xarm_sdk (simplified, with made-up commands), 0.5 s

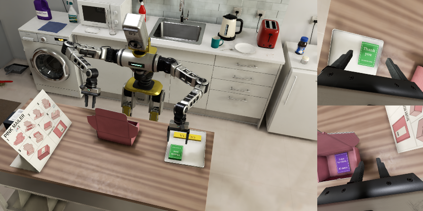R 479 -190 186, 43 0 -90, 1 -100 0, 36. L 557 402 127, 31 3 -95, 10 -99 0, 97. Base. Camera 1682 557 1373, -73 -18 -65, -26 96 3
right.set_servo_cartesian([479.3, -189.9, 185.8, -180.0, -25.2, 0.4])
right.set_gripper_position(279)
left.set_servo_cartesian([556.9, 401.6, 126.9, 179.8, -18.0, 5.9])
left.set_gripper_position(752)
base.move(0.0, 0.0, 0.0)

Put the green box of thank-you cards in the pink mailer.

right.set_servo_cartesian([479.2, -189.7, 185.6, -180.0, -25.2, 0.4])
left.set_servo_cartesian([556.5, 401.2, 87.6, 179.9, -18.1, 5.9])
left.set_gripper_position(721)
